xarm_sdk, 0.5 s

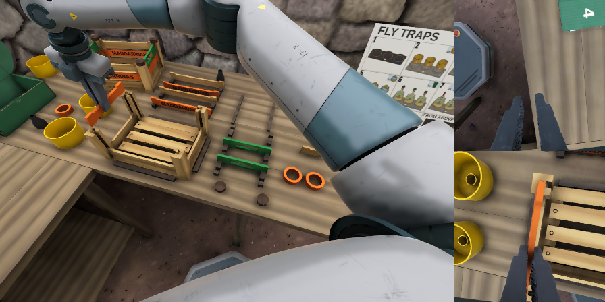R 665 186 164, 12 13 -98, -56 -81 -17, 7. L 381 436 218, 0 0 -100, 57 82 0, 18. Base. Head -18 54. Camera 124 -20 559, 55 -19 -81, -32 -95 0
right.set_servo_cartesian([665.4, 185.8, 163.6, -170.1, -1.3, -34.7])
right.set_gripper_position(45)
left.set_servo_cartesian([381.3, 435.9, 218.3, 180.0, -0.1, 145.5])
left.set_gripper_position(120)
base.move(0.0, 0.0, 0.0)
head.move(-18.5, 54.3)

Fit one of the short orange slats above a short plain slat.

right.set_servo_cartesian([663.6, 186.5, 148.7, -170.0, -1.2, -34.7])
right.set_gripper_position(0)
base.move(-0.1, 0.0, 0.0)
